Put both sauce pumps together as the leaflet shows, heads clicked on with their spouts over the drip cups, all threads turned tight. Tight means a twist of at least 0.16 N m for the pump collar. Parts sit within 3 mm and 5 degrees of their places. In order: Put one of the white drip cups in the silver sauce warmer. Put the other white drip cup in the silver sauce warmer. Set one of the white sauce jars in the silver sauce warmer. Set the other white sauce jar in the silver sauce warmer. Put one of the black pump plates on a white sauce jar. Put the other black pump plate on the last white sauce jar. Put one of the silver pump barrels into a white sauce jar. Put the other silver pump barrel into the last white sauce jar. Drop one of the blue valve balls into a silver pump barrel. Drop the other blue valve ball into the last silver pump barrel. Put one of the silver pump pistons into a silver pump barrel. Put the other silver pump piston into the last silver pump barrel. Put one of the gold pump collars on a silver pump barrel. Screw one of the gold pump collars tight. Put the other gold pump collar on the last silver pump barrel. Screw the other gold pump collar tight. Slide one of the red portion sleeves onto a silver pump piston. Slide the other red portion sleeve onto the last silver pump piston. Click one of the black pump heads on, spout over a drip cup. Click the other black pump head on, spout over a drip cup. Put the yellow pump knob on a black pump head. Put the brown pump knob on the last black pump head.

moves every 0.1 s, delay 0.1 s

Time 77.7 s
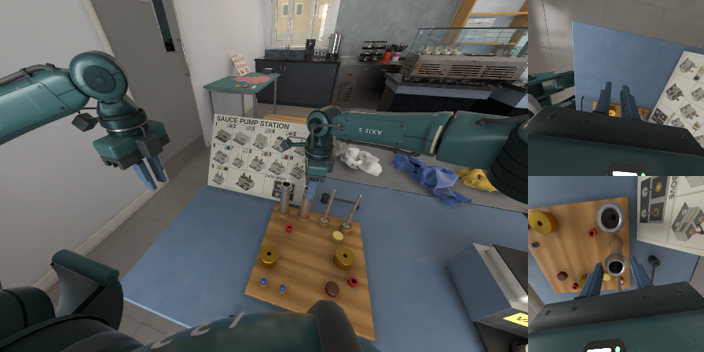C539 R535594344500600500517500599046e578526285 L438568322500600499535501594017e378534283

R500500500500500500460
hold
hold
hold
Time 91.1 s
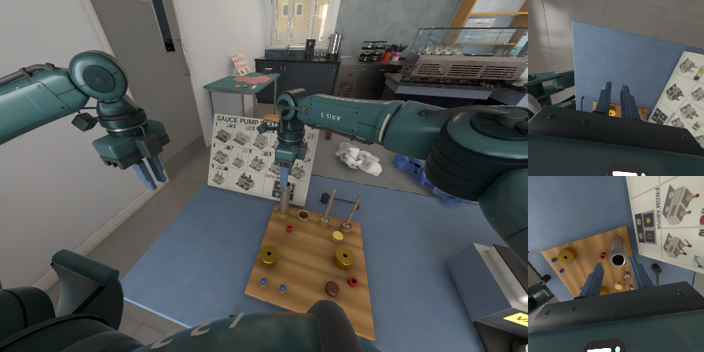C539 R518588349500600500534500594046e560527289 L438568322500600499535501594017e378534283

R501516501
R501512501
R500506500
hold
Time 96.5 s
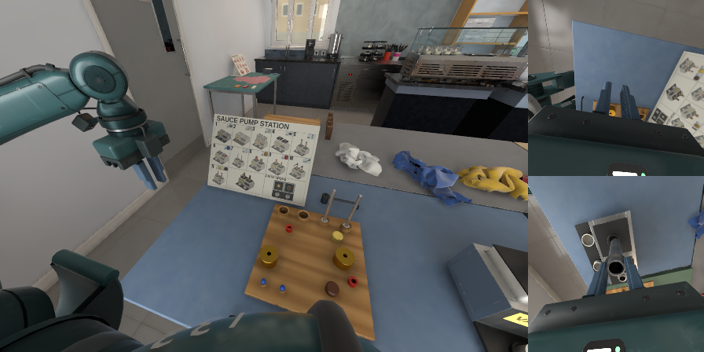C539 R642553284501600500534500594029e631524215 L438568322500600499535501594017e378534283

R497505498
R495509496499500499500
R497509496
R499507499
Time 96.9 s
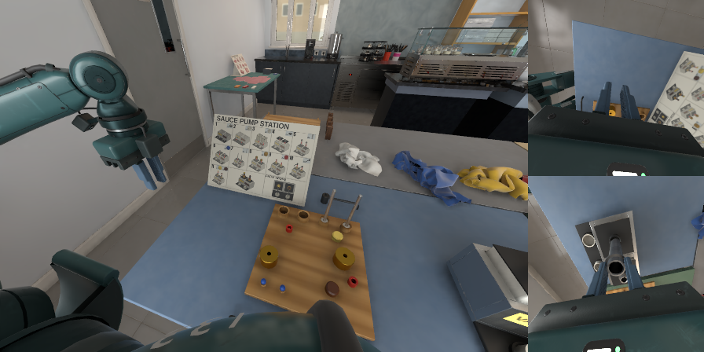C539 R641556283502600499533500594029e631525214 L438568322500600499535501594017e378534283

R500507500
R500507500
R500507500
R500506500e500500498
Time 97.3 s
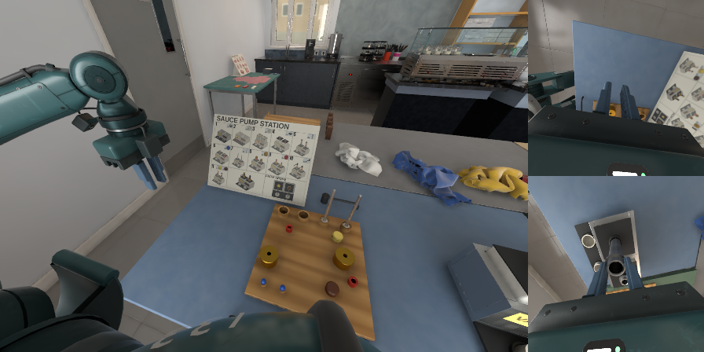C539 R641559283502600499533500594029e632527213 L438568322500600499535501594017e378534283

Re500499499
R500501500
R500500500
hold
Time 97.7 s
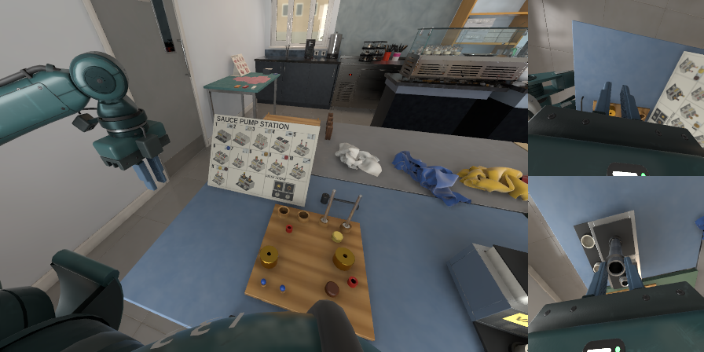C539 R641561283502600499533500594029e632527212 L438568322500600499535500594017e378534283

R500501500
R500510500
R500520500
R500529500
R500534500
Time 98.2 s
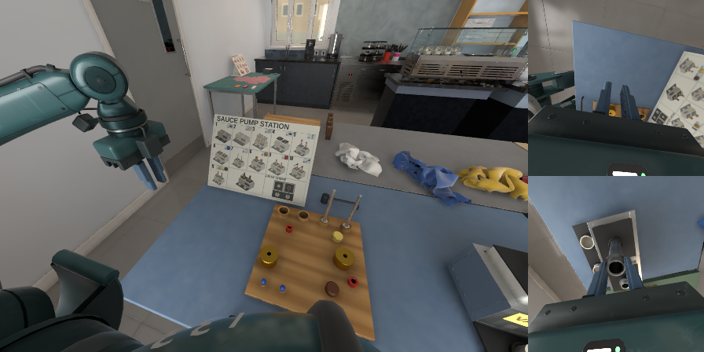C539 R641567283502600499533500594029e632529211 L438568322500600499535501594017e378534283

R500536500
R500536500
R500534500
R500529500
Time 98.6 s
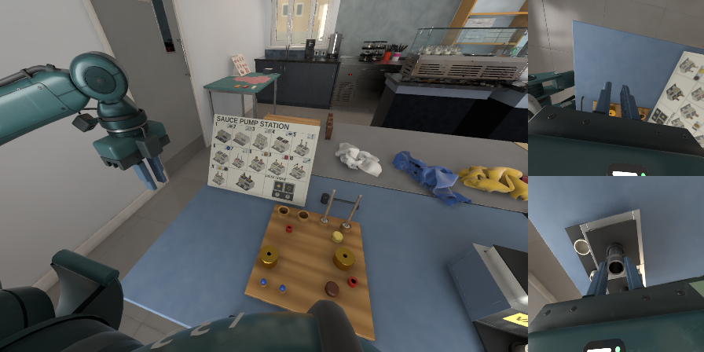C539 R641580283502600499533500594029e632533210 L438568322500600499535501594017e378534283

R500519500e500502500
R500511499e500500500
R500504500e500500500
Re500500500
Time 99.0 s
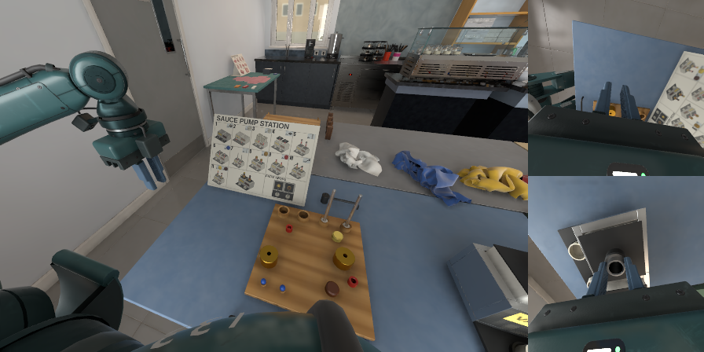C539 R641590283502600499533500594029e632534209 L438568322500600499535501594017e378534283

hold
hold
R500501500500500500511
hold
hold
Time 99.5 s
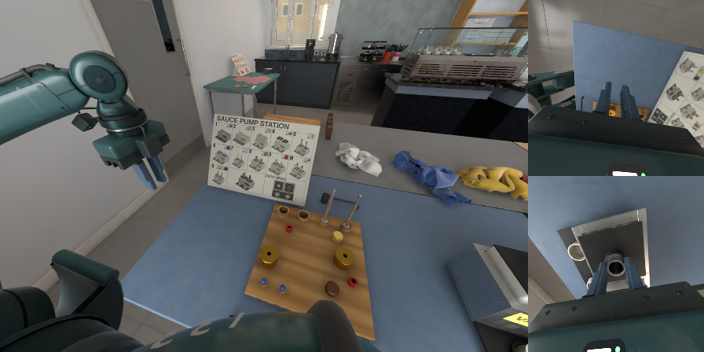C539 R641590283502600499533500594034e633534209 L438568322500600499535500594017e378534283

hold
hold
hold
R499489499
R495479499
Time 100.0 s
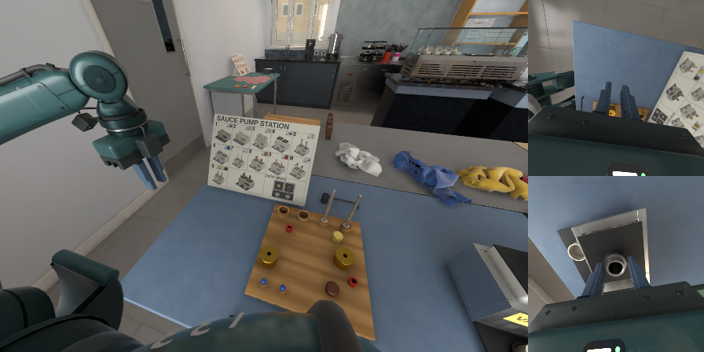C539 R641589283502600499533500594040e633534209 L438568322500600499535501594017e378534283

R477480502
R458488503
R448494503
R445497503500500501488e499491509
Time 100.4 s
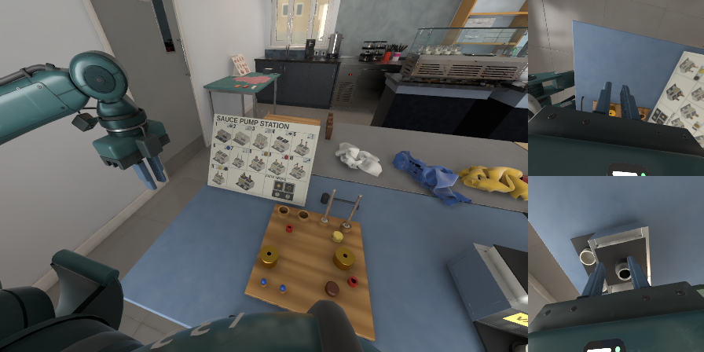C539 R626582284502600499533500594040e632532210 L438568322500600499535501594017e378534283

R445501503
R445504503
R446510503
R446514503
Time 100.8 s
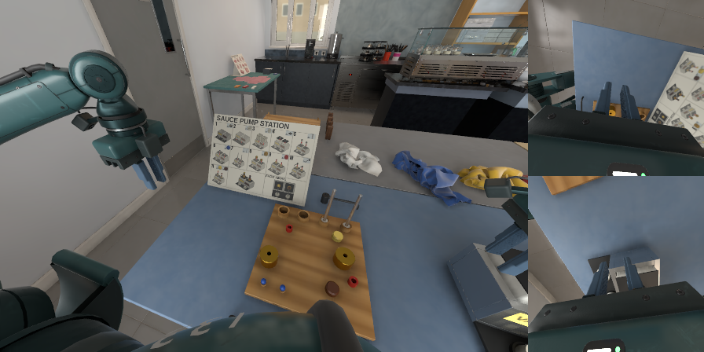C539 R602584285502600499533500594028e632528217 L438567322500600499535501594017e378534283

R446516503
R447516503e493490534
R447516503e489489539
R446516503e486491543
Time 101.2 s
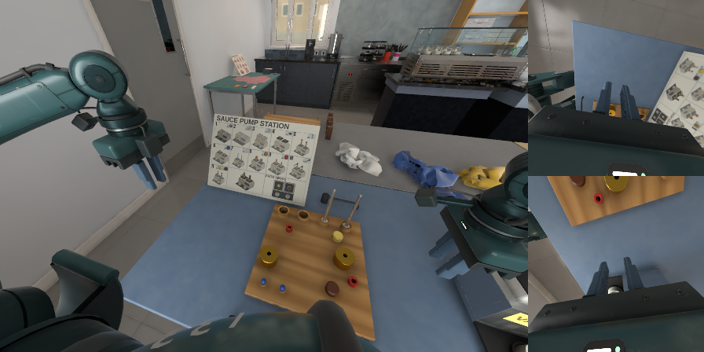C539 R579590286502600499533500594028e628525232 L438568322500600499535500594017e378534283

R447516503e482495546
R447516504e478496548
R446516503e473498549
R446516503e468501549
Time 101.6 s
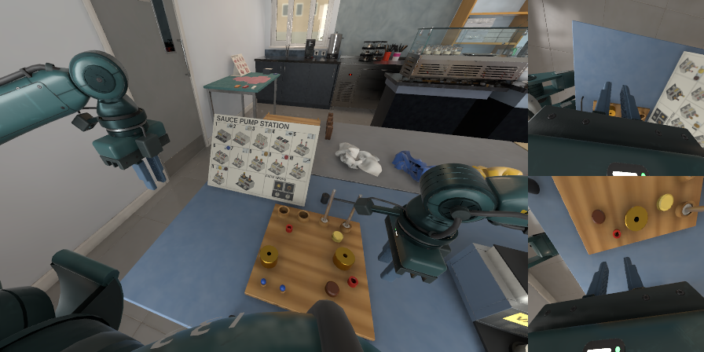C539 R560596287502600499533500594028e622523248 L438568322500600499535500594017e378534283

R446516503e465505547
R447516503500500502500e461507543
R446516503e458507540
R447515503
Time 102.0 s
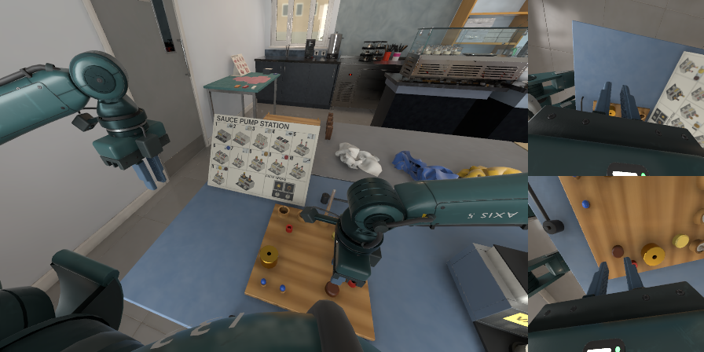C539 R537603289501600499533501594028e607524268 L438568322500600499535501594017e378534283

R447515503
R447516503
R447516503501500501500
R450515503
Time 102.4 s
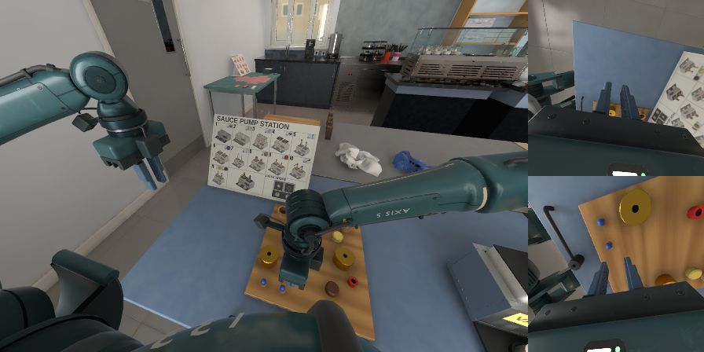C539 R511611290501600499534501594028e581531285 L438568322500600499535501594017e378534283

R461511502
R473508502
R486504502
hold
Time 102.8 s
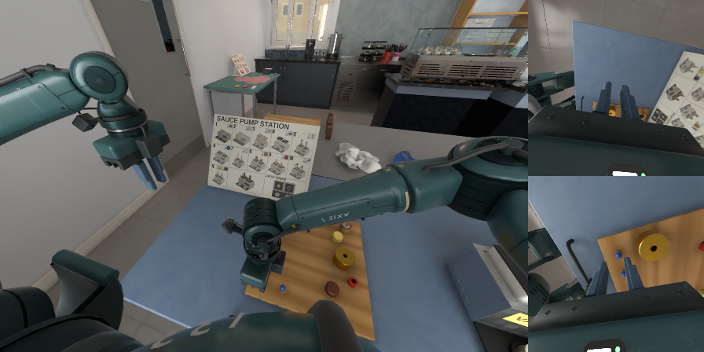C539 R498615291500600500534500594028e568535289 L438568322500600499535501594017e378534283

hold
hold
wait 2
R501500500
hold
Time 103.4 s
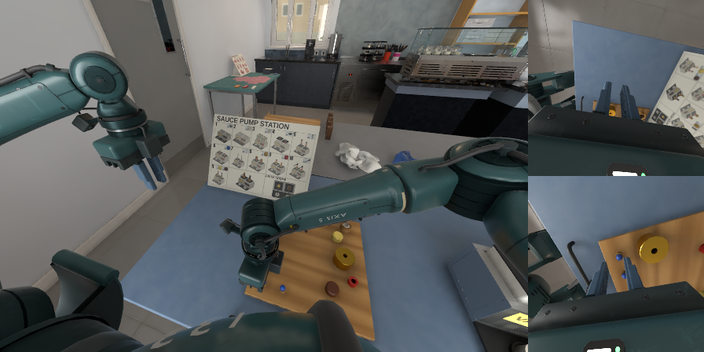C539 R498615291500600500534500594028e569535289 L438568322500600499535500594017e378534283

hold
hold
R502507502
R504514503
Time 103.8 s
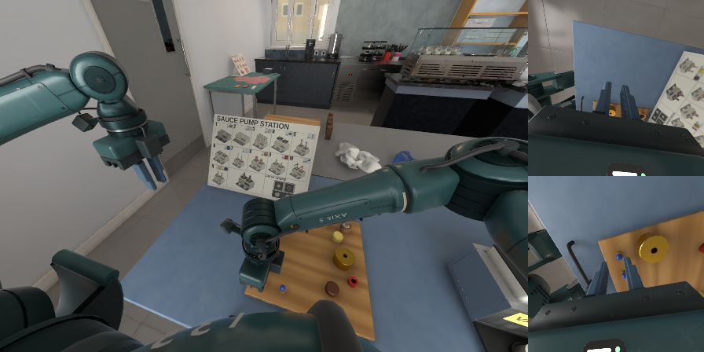C539 R499615291500600500533500594028e569535289 L438568322500600499535500594017e378534283

R504519503500500499500
R502519502
R501516501
R500510501
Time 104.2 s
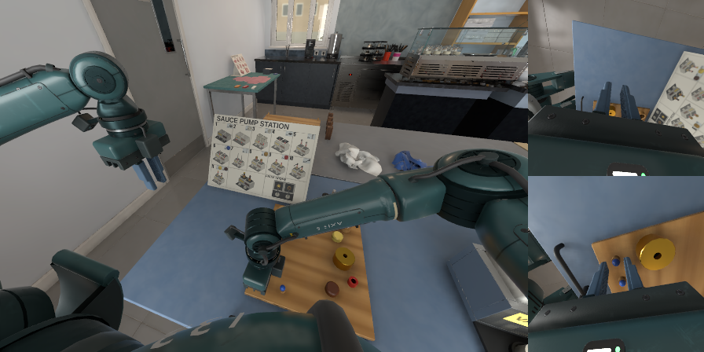C539 R500623292501600500533500594028e568539289 L438568322500600499535500594017e378534283

R500506500
hold
hold
R500499500500500500472
hold
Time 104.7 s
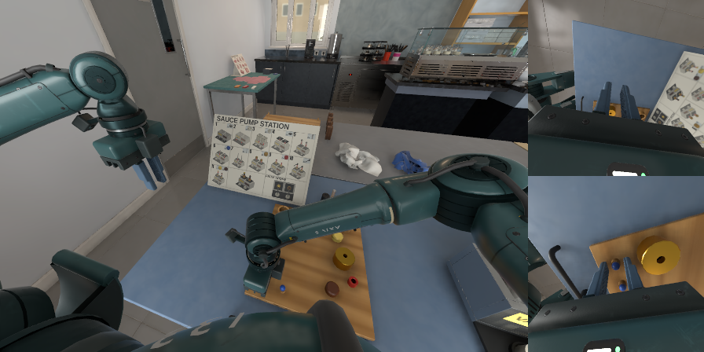C539 R500625292501600500533500594028e568541289 L438568322500600499535500594017e378534283

hold
hold
hold
hold
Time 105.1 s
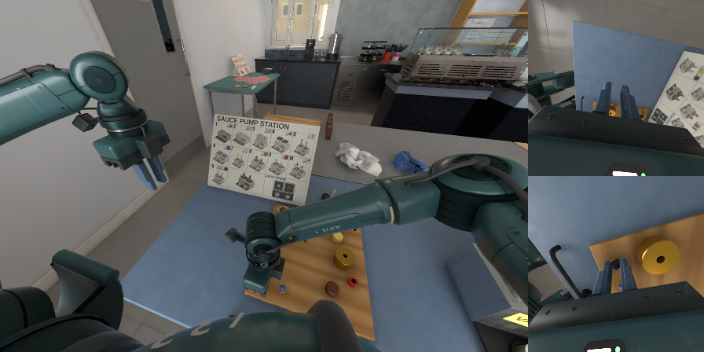C539 R500625292501600500533500594016e568541289 L438568322500600499535500594017e378534283

hold
hold
R500500500500500500514
hold
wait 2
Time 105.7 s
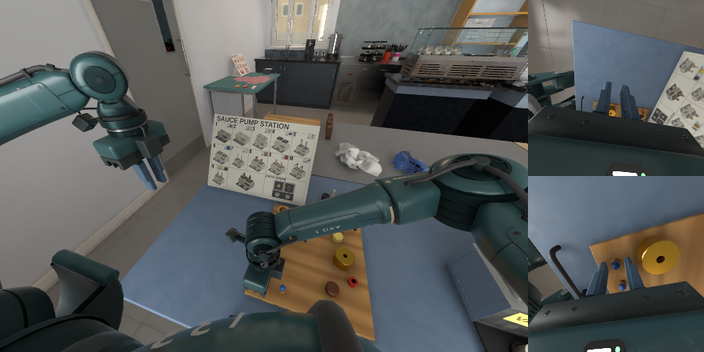C539 R500625292501600500534500594030e568541289 L438568322500600499535501594017e378534283

R500495500
R500485500
R500478500
R500477500e502484499
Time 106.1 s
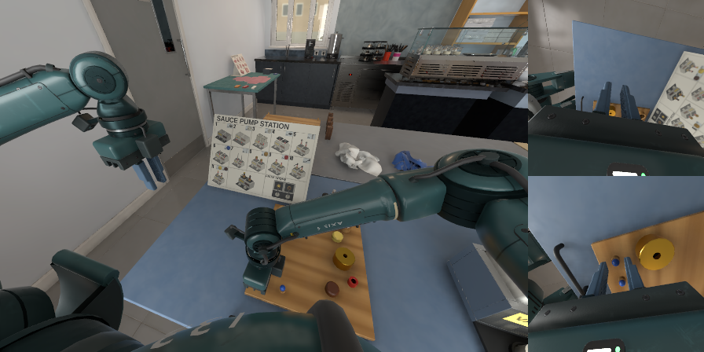C539 R500621292501600500534500594030e568539289 L438568322500600499535501594017e378534283

R501482500e501487499
Re501493499
hold
hold
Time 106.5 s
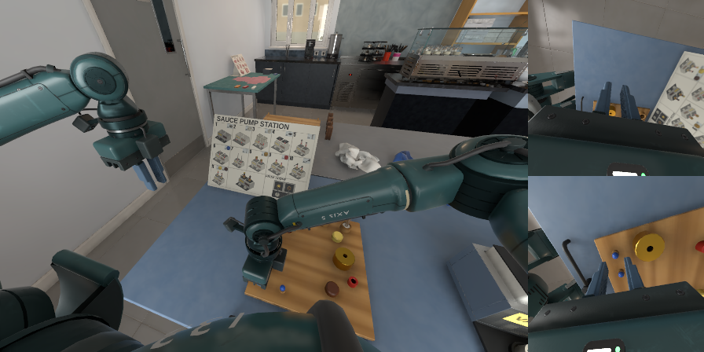C539 R500615292501600500534500594030e569534288 L438567322500600499535501594017e378534283

hold
R499507500
R499514500
R499518500
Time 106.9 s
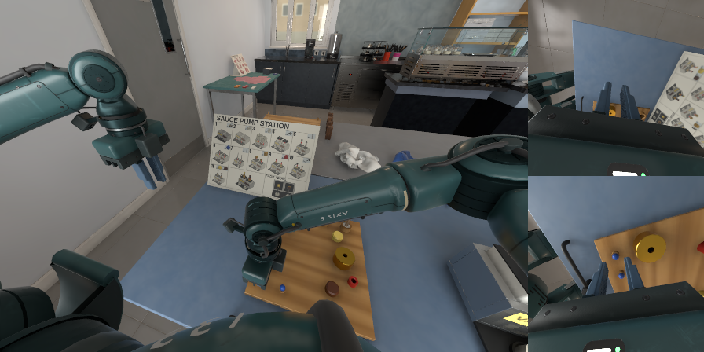C539 R500617292501600500533500594030e569534288 L438567322500600499535500594017e378534283

R500518500
R500515501
R500511500
hold
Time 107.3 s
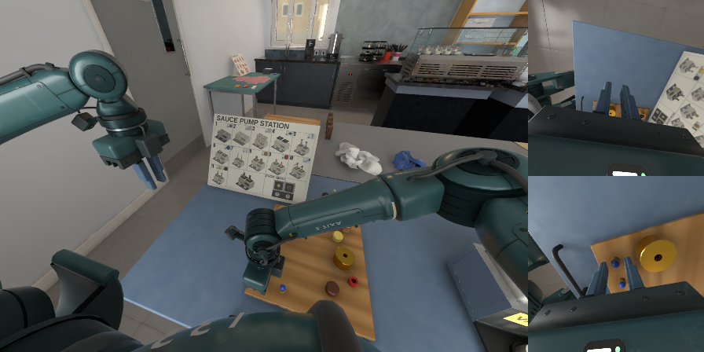C539 R500623292501600500533500594030e568539289 L438567322500600499535501594017e378534283

R500501500
hold
R500500500501500500470
hold
R500500500500500500500
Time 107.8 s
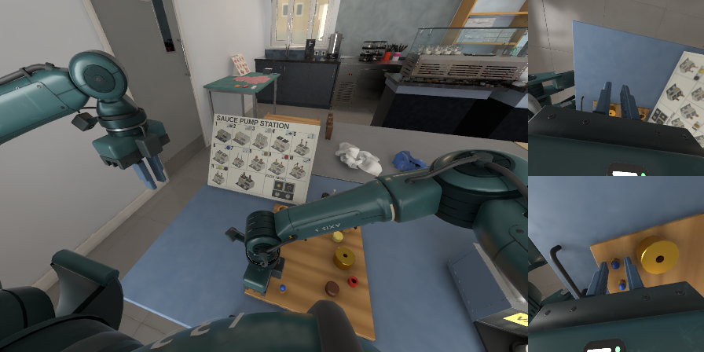C539 R500624292501600500534499594025e568539289 L438567322500600499535501594017e378534283

hold
hold
hold
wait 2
R503491500
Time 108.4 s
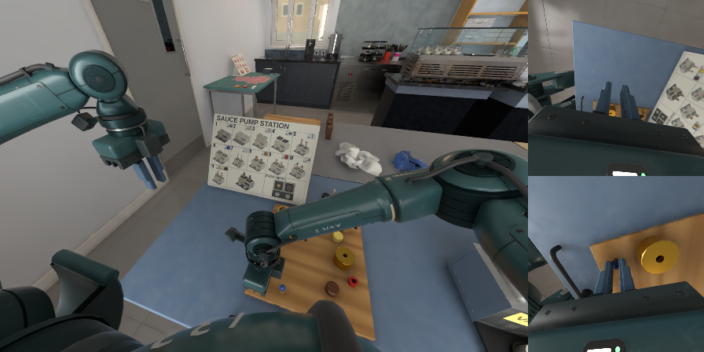C539 R500624292501600500534500594012e568539289 L438567322500600499535500594017e378534283

R510482500
R527480499
R544483498
R553484497
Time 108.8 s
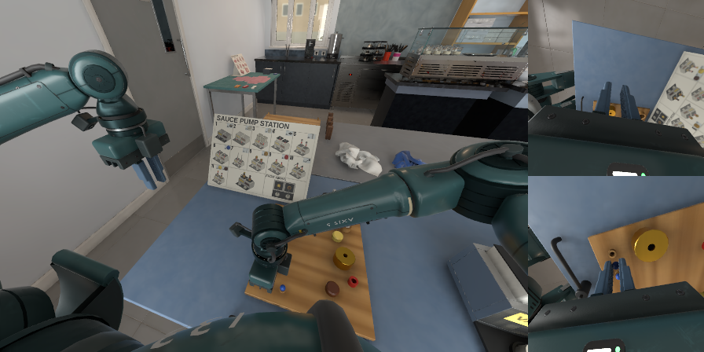C539 R505618292501600501533499594012e574535288 L438568322501600499535500594017e378534283

R554485497
R552484497
R552482497e546483468
R552480497
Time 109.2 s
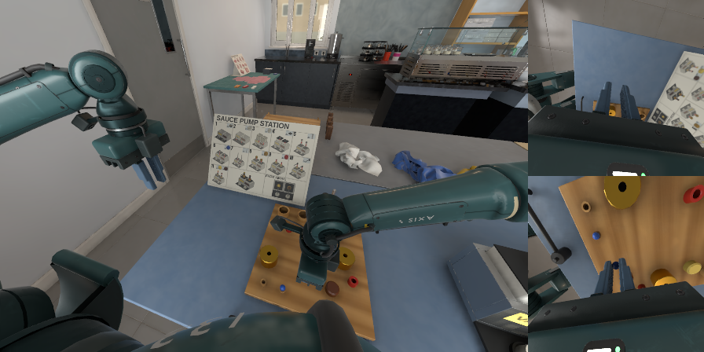C539 R531610290500600500534499594012e601527274 L438567322501600499535500594017e378534283

R552479497
R552479498
R552478498
R551478497
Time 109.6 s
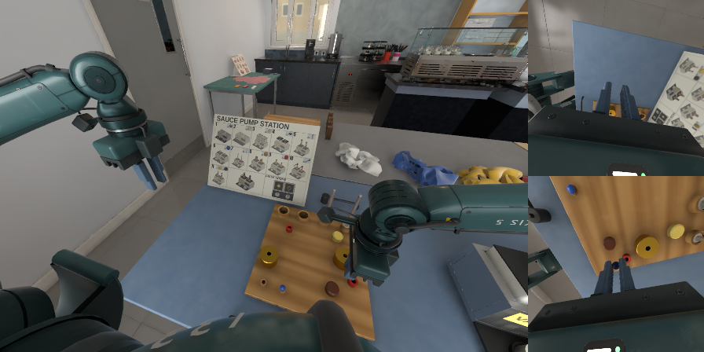C539 R550603289500600501534499594012e614524260 L438568322501600499535500594017e378534283

R551478497e525495452
R552478498
R552478498
R551478497
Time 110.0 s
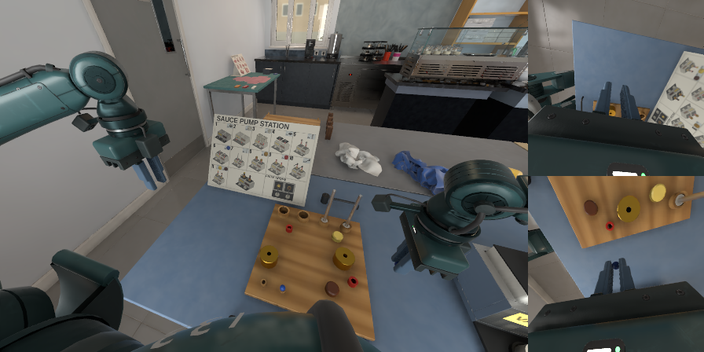C539 R572593288500600500533500594012e626523239 L438568322501600499535501594017e378534283

R552478498
R552480498
R553482497
R554484497e502504477
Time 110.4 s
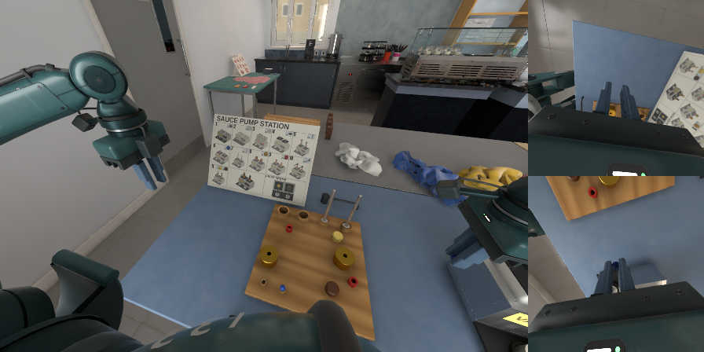C539 R594584287500600500533500594012e631526222 L438568322501600499535500594017e378534283

R554487498
R555492498
R556496498
R555500497
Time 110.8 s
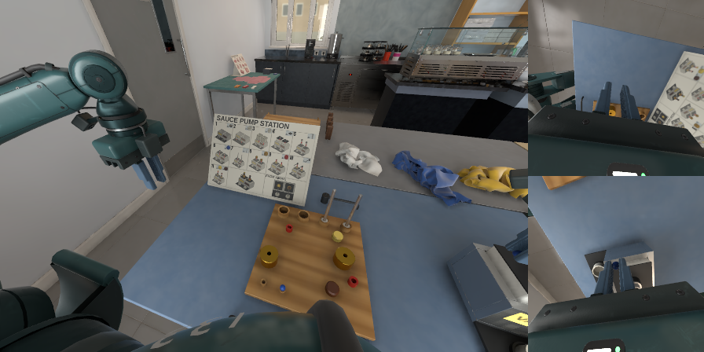C539 R617578285500600500533500594012e632529212 L438567322501600499535500594017e378534283

R552503498
R541505498
R529504499
R515502500
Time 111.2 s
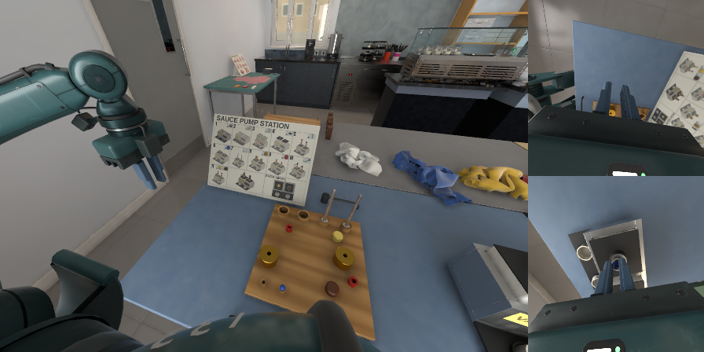C539 R638579284500600500533500594012e632531210 L438567322500600499535500594017e378534283

hold
R500500501500500499500
hold
R500501500
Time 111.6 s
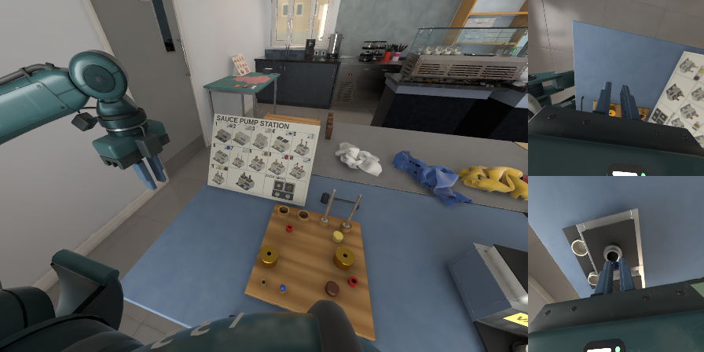C539 R642580284501600500534500594012e632531210 L438567322500600499535500594017e378534283

R498506498
R496511496
R497511497
R499509499
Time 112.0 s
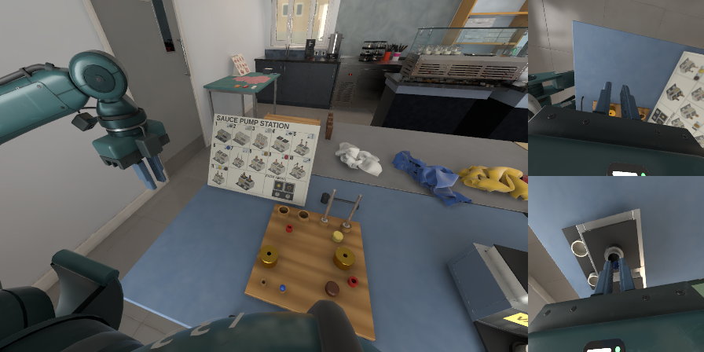C539 R642582283501600500533500594012e632532209 L438567322500600499535501594017e378534283

R499507500
R500506500
hold
R500501500
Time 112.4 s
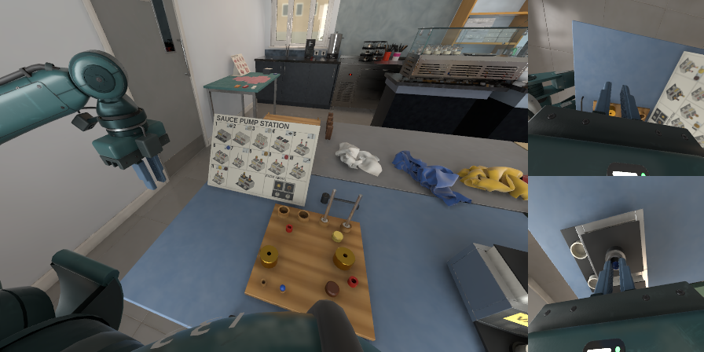C539 R641585283501600500533500594012e632533209 L438567322500600499535501594017e378534283

Re500497501
hold
hold
R500501500500500500510
